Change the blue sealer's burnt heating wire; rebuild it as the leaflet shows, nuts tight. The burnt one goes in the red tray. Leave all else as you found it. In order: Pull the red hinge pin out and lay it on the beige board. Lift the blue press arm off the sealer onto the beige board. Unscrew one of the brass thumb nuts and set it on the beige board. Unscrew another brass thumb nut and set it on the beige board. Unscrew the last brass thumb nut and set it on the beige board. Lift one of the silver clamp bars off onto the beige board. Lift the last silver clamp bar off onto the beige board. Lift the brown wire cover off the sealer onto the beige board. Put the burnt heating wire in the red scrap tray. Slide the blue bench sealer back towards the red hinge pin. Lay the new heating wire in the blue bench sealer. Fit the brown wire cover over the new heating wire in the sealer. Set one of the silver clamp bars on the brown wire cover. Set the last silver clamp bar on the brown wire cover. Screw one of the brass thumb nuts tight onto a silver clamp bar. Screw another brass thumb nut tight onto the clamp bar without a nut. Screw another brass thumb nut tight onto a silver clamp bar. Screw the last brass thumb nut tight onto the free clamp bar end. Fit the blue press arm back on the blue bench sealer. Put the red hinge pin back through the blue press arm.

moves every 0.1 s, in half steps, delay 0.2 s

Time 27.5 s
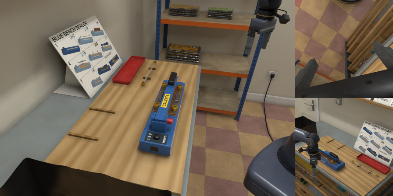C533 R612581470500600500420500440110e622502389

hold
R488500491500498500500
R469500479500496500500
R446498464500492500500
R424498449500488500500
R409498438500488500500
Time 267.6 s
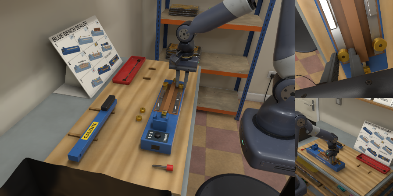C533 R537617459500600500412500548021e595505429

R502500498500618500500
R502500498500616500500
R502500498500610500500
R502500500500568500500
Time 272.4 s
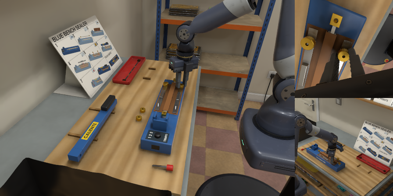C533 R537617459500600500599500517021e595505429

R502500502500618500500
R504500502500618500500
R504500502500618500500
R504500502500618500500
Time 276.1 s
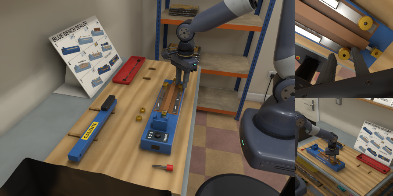C533 R537616459500600500429500570031e595505429

R502500500500380500500
R502498500500382500500
R500498500500384500500
R500500500500382500500
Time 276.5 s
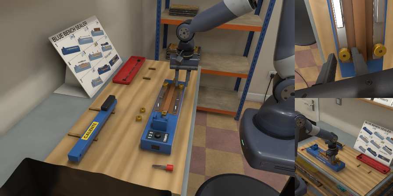C533 R537616459500600500401500488031e596505429

R500500500500382500500
R502500500498382500500
R502500500498382500500
R502500502500382500500
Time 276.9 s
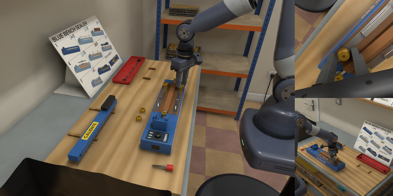C533 R537616459500600500447500415031e596505429

R502498502500384500500
R500498500500382500500
R500500500500382502500
R500500500500380500500
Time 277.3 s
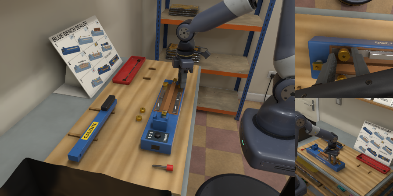C533 R537616459500600500544500410031e595505429

R502498500500382500500
R502500500500382500500
R502500500500382500500
R500500500500380500500
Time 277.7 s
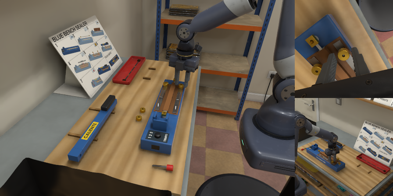C533 R537616459500600500598500478031e596505429

R500500500500382500500
R502504500498384500500
R502508500498390500481
R502506502500430502500
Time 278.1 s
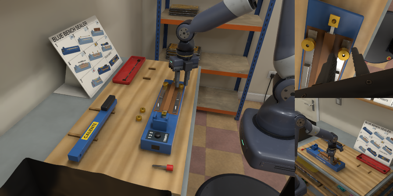C533 R537617459500600500585500553031e595505429

hold
hold
R502498500500508500500
R502498500500550500500
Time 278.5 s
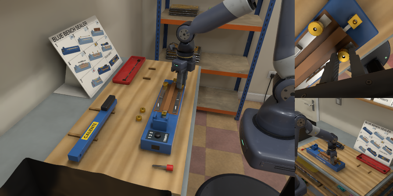C533 R537618459500600500564500577021e595505430

R502498500500594500500
R502498500500614500500
R502498502500618498500
R502498502500618498500
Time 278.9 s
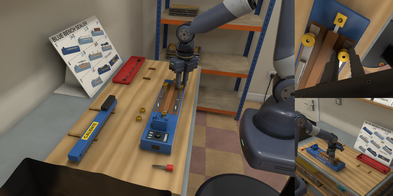C533 R537618459500600500596500527021e595505429

R502498502500618500500
R502498502500616500500
R504498502500616498500
R504498502500618498500
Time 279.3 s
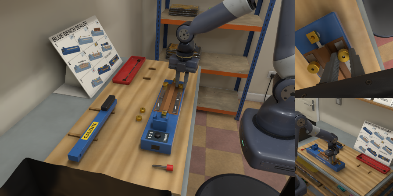C533 R537618459500600500581500442021e595505430

R504498500500618498500
R504498500500618498500
R504498500500618498500
R504498500500618500500
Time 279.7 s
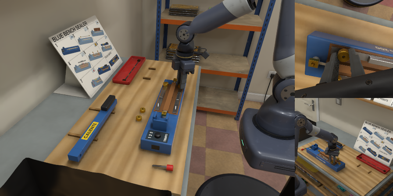C533 R537618459500600500505500400021e595505430

R504498500500620500500
R504498500500618500500
R504498498500618498500
R504498498500618498500
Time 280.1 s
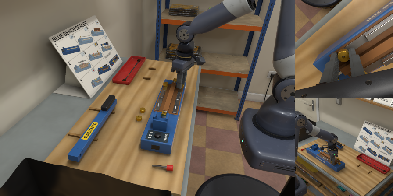C533 R537618459500600501425500433021e595505430

R504498498500618500500
R504498498500618500500
R504498498500618500500
R502498498500616500500
